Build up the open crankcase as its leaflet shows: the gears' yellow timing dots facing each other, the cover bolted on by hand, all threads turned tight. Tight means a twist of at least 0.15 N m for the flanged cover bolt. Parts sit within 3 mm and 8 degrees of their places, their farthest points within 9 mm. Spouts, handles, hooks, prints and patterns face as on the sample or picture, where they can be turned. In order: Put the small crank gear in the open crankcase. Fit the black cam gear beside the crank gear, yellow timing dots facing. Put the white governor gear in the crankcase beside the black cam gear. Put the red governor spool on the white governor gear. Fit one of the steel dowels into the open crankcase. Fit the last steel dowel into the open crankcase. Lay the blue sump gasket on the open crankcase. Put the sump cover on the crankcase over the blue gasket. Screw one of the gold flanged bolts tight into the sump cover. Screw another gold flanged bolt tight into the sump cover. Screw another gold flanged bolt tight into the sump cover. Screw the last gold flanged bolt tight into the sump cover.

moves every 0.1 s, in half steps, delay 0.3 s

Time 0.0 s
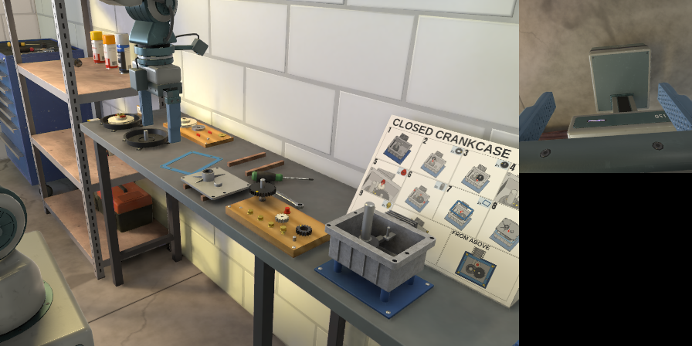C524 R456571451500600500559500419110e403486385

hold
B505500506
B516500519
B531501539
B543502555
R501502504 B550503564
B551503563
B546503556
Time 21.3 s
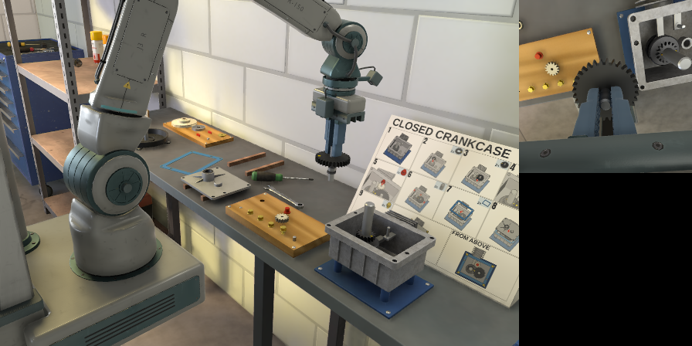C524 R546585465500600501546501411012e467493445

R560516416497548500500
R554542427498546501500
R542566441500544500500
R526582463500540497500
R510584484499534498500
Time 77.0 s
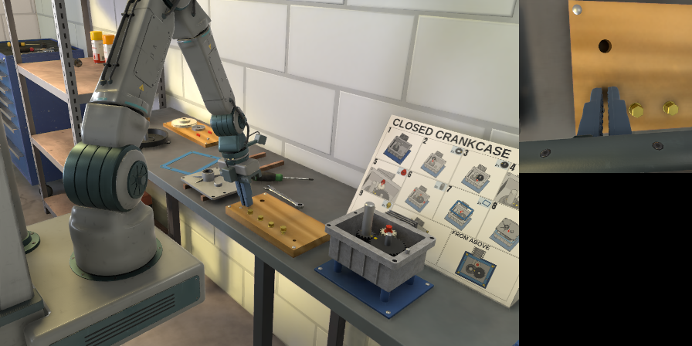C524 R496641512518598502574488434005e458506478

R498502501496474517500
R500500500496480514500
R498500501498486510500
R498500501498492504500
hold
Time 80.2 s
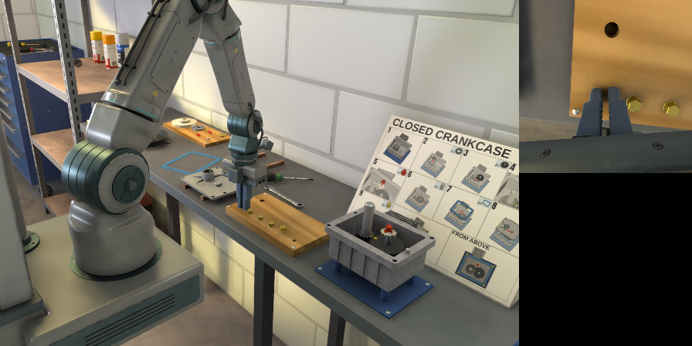C524 R494641509500600500575500434007e471506471

R496502498500536500500
R497502500500538500500
R497502500500538500500
R497502500500538500500
R497502500500538500500
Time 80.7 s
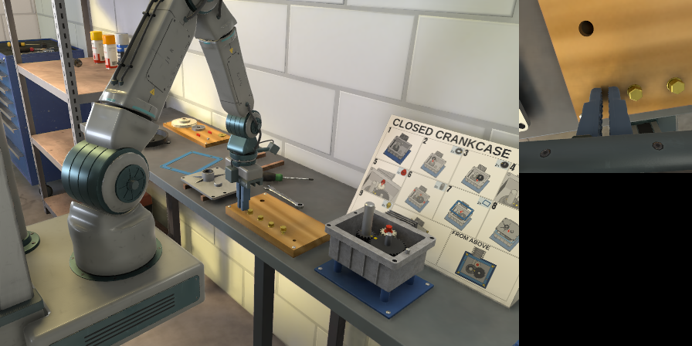C524 R493641508500600500549500413007e468506473

R497502500500538500500
R496502501500538500500
R496502501500536500500
R496502501498536501500
R497502500498534501500
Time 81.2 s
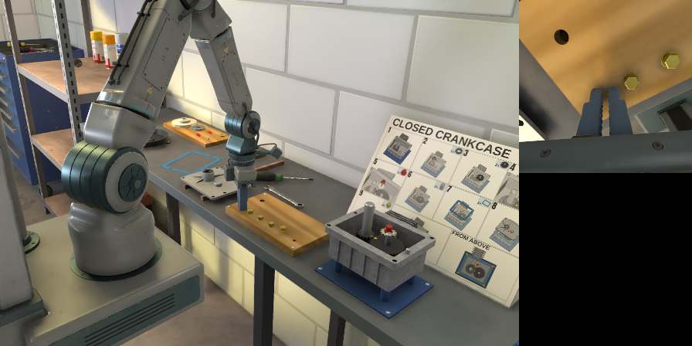C524 R493641508500600500517500401007e465506475

R498498501500522500500
R500496500
R506496495499502498500
R511496488497500497500
R513498487497500497500
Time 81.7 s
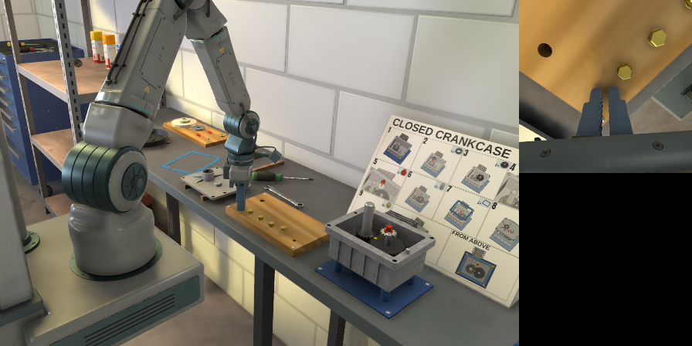C524 R492641508500600500491500400007e462506476

R510500487495500497500
R505500491485500489500
R500496497475500479500
R497494503468500474500
R500494503467500473500
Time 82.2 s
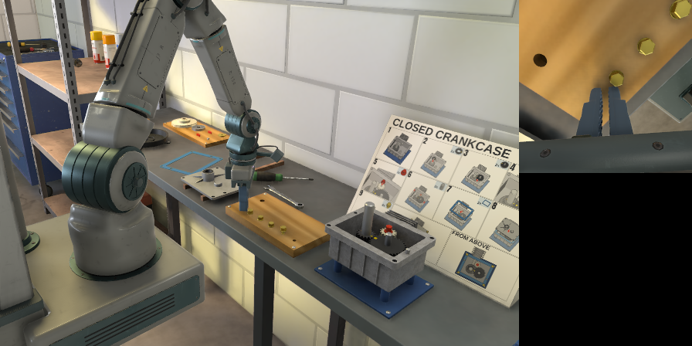C524 R494641505503600496490497401007e459506478

R501496502468500474500
R500496500470500473500
R498496501470500473500
R497494503468498474500
R500496503468498474500
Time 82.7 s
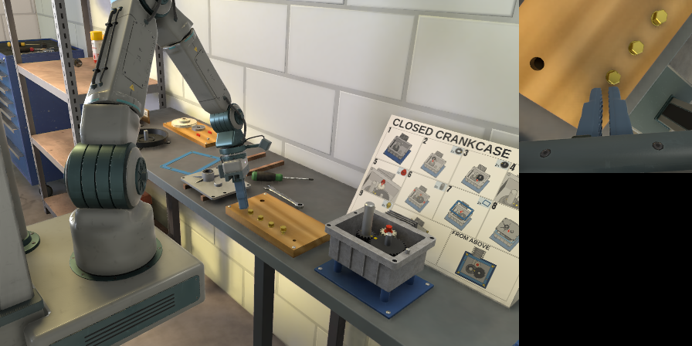C524 R494639505525592470487472405007e436516492

R498498501471500475500
R498500501482500484500
R500502500
hold
hold
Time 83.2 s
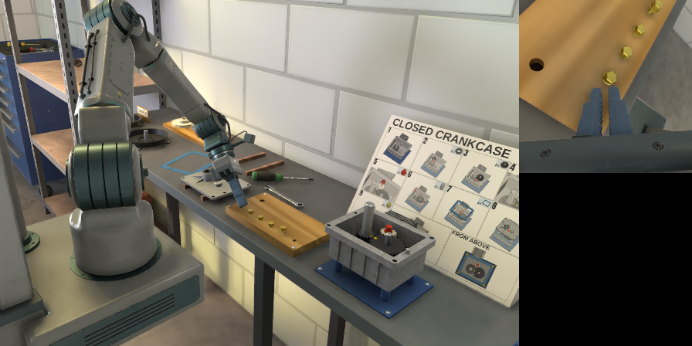C524 R493639506544573448478452415007e421530502

hold
hold
R500500500
R500500503
R500504503
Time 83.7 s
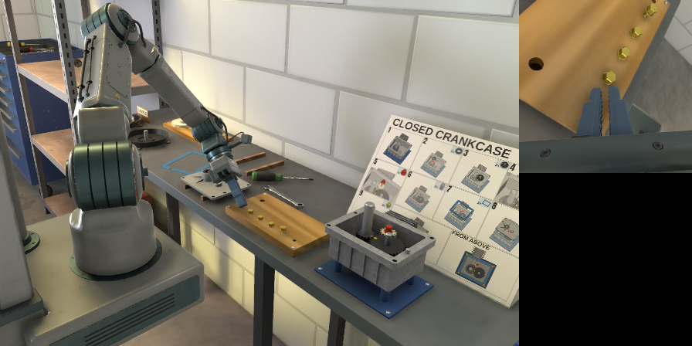C524 R494639506545572447478451415007e421531502

R500508500
R499508498
R500512500
R498512501
R495512504
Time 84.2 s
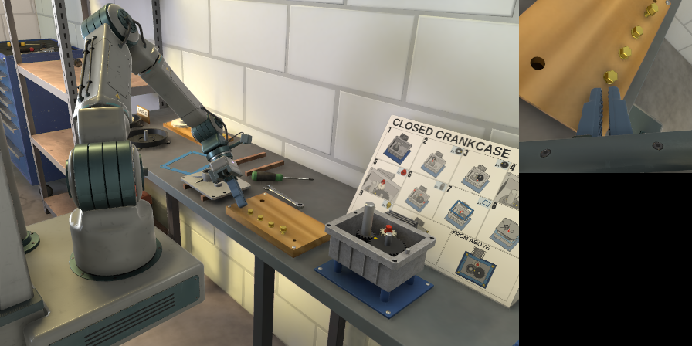C524 R493639506545572447478451415006e421531502

R494510505
R492510506
R492510509
R489510512
R489512512
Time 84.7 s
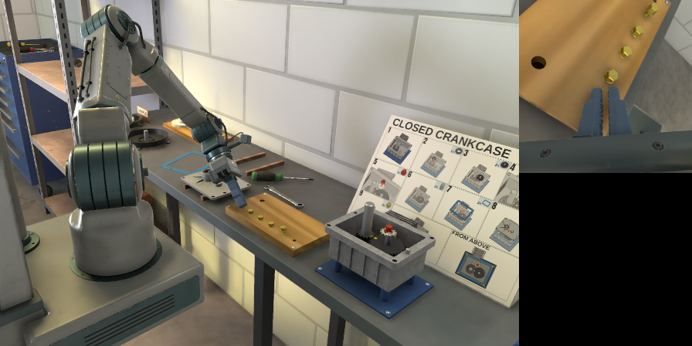C524 R493639506545571446478451416006e420532502

hold
R489514512
hold
hold
R491514510509498508500
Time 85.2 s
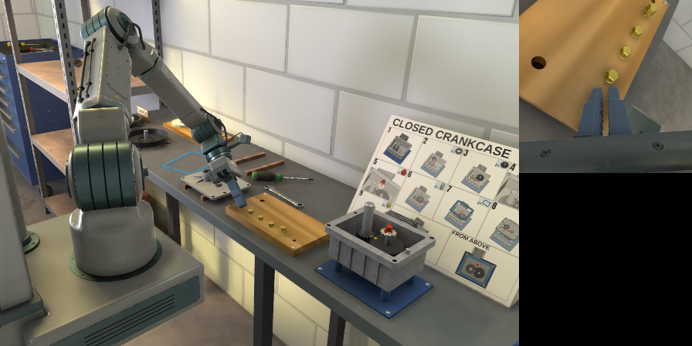C524 R493639507546570446477450416005e420533503

R491514510513498513500
R491514510514498514500
R492512509514500514500
R492512509516500513500
R492512509516498513500
R492512509516498513500
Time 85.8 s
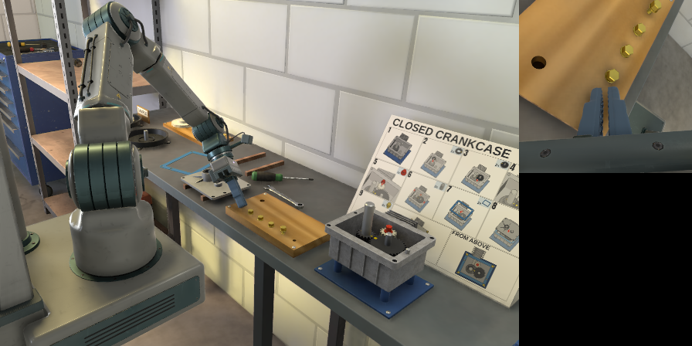C524 R493639506542575450479454414006e423528501

R492510509514500514500
R492510509514500514500
R492510509515498511500
R492510509515498511500
R492510509515498511500
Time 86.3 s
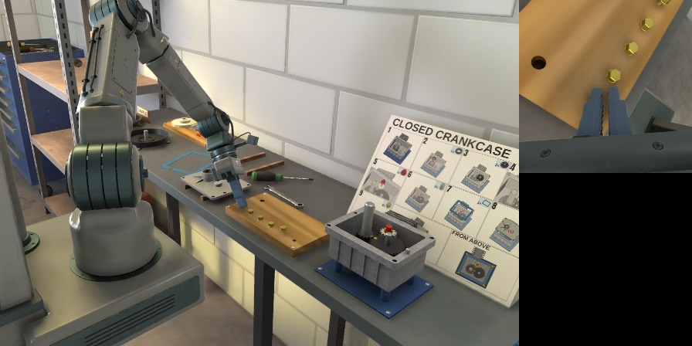C524 R494640506535584458483462409006e430522497

R492510509513500513500
R492510509513500513500
R491510508514500514500
R494508508515498511500
R492508506515498511500
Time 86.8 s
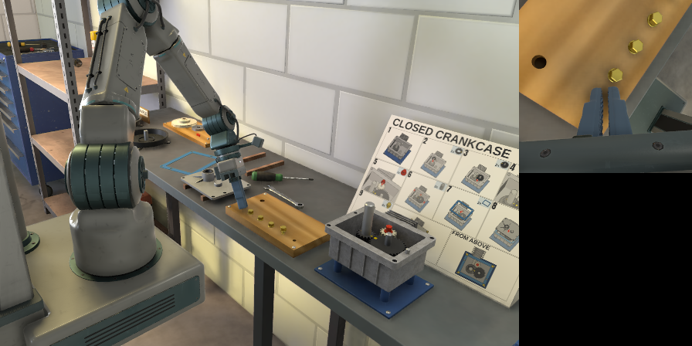C524 R494640506528590467486470406006e436517493

R492508506515498511500
R492508506513500513500
R494506508512500511500
R494506508512498511500
R494506508515498511500
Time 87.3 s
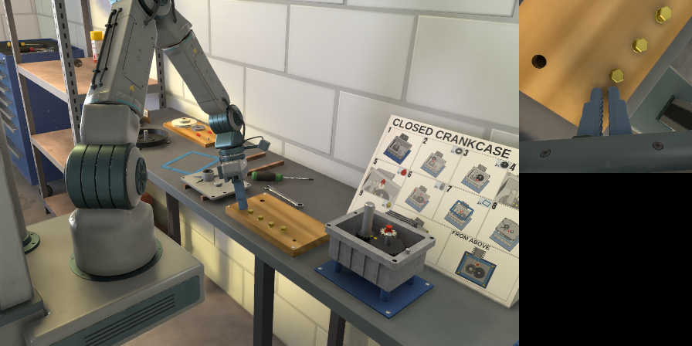C524 R494641506519595477488479403006e444512488

R492506506515500511500
R492506506513500510500
R494506508512500511500
R494504508512498511500
R494504508513498510500
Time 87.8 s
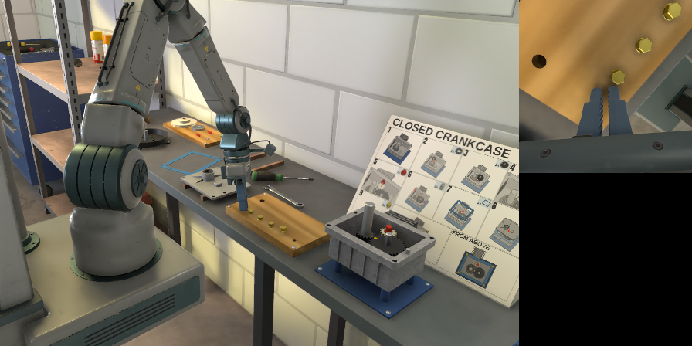C524 R494641506511599487489488401006e453508483

R494504508513500510500
R494504505
R495502504
R497502503
R498502501
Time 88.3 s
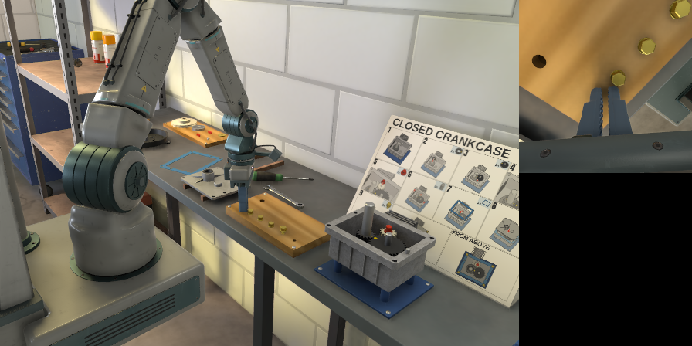C524 R494642506503600496490497401006e461507478

R498500501
R498498504501496502500
R499498506501484504500
R502498506499470506500
R502498506499462506500
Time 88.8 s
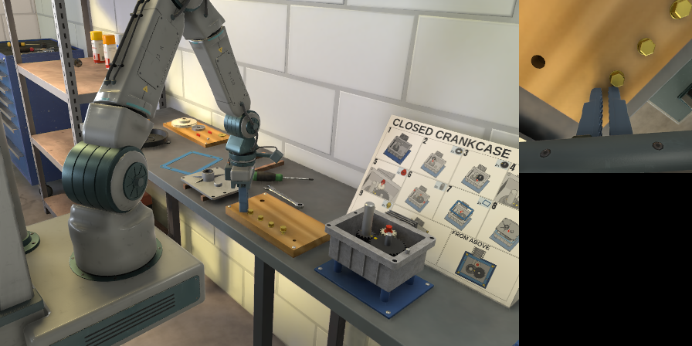C524 R494642506503600497490497401007e461506477

R501498507499462506500
R502500509499462506500
R501500507498460507500
R501500507499460508500
R501500507501462507500
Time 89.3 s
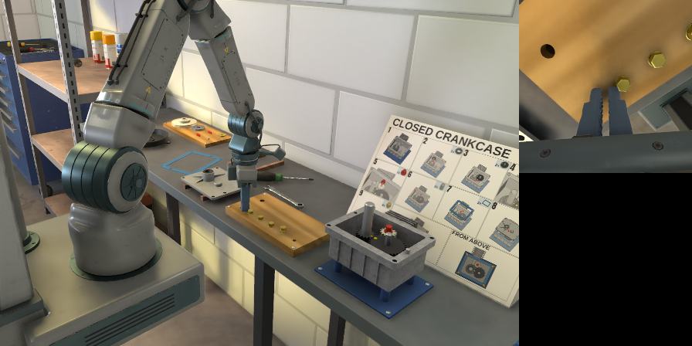C524 R495641506499600495518496402006e466507476

R501500507501462507500
R499498508501462507500
R498500507500468510500
R495500504500478510500
R496500501499488506500
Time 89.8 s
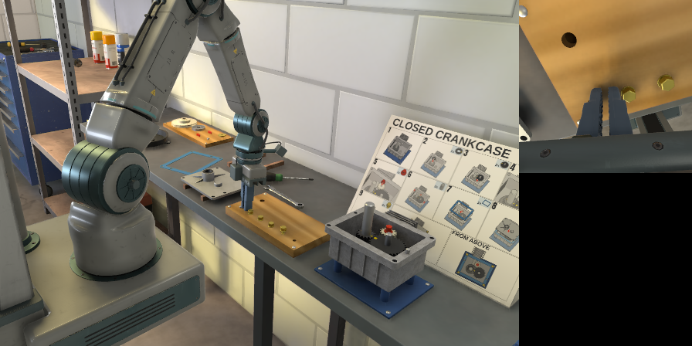C524 R496641507495600493551496414006e471508474

R493500501498496504500
R492500499498500504500
R493500498498500504500
hold
hold
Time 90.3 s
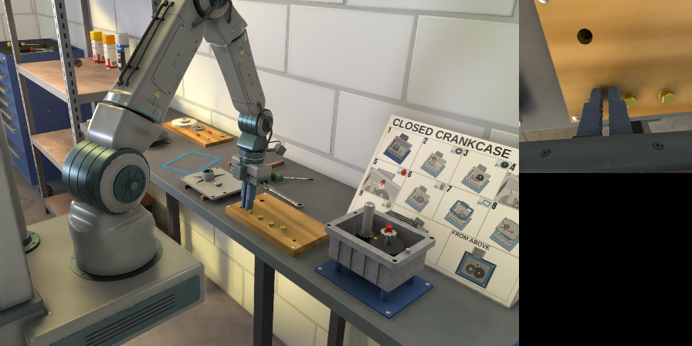C524 R496641508491599491562498422006e473509474

hold
R494502499498500504500
R493502501497500505500
R493500501495500507500
R492500499496500508500
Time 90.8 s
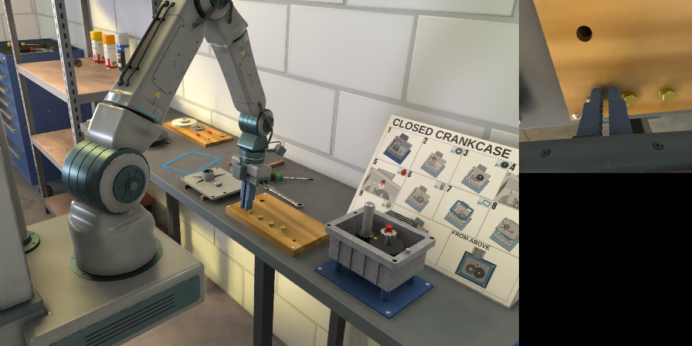C524 R495641507490599490562498422006e474509474

R490500498496500508500
R492500499495500507500
R492500499495500507500
R492502499497500505500
R492502499497500505500
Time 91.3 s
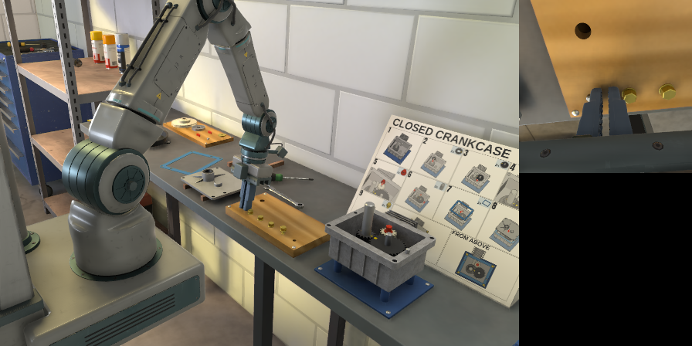C524 R494641506485598486562498422007e475510474

R490500498
R487500497
R490500498500500503500
R492500499
R493500501500498503500
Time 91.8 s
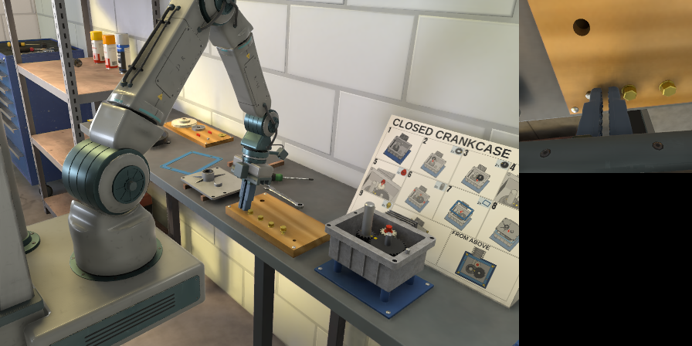C524 R494641506482597483562498422006e476511475

R496500501504492502500
R496502501507484499500
R496502501509482498500
R497502503509482498500
R500502503512480498500
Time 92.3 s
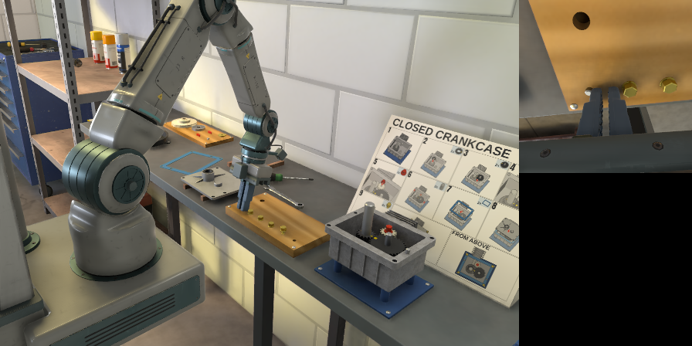C524 R493641505482597484565499424006e476510474

R500502503510480497500
R500502503510480497500
R500502503510480497500
R501502504511474494500
R502502506514466491500
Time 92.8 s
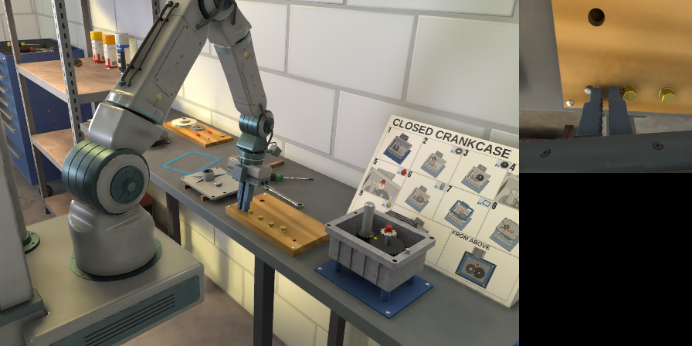C524 R494641505488599489577502436007e476508471

R502502509514464489500
R502502509514464489500
R502500509509462492500
R502500509504460499500
R504500507501460502500
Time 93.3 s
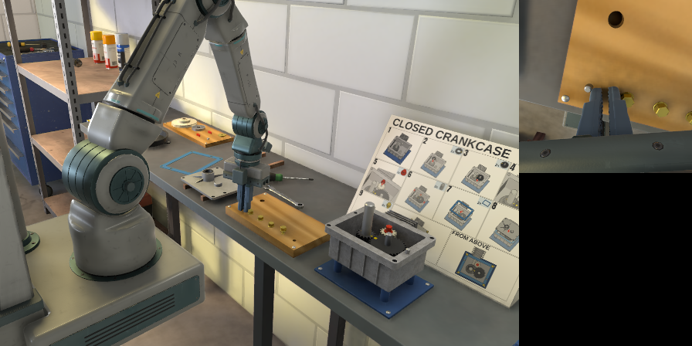C524 R494642506498600497591501459006e474506469

R502500509501460502500
R502500509501460502500
R502500509501460502500
R500500510501460502500
R499500508501462502500
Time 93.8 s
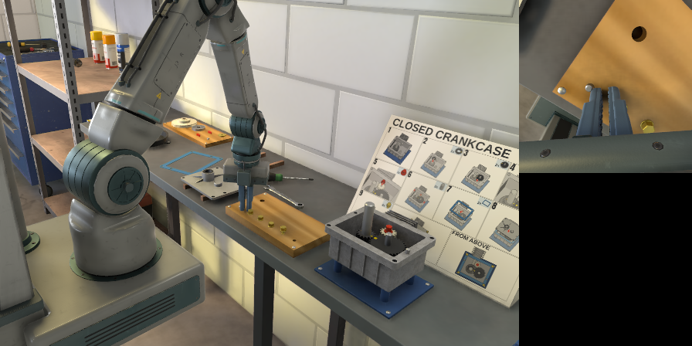C524 R495642507499600499600501493007e478507467

R499500508501476502500
hold
R498500504503498500500
hold
hold
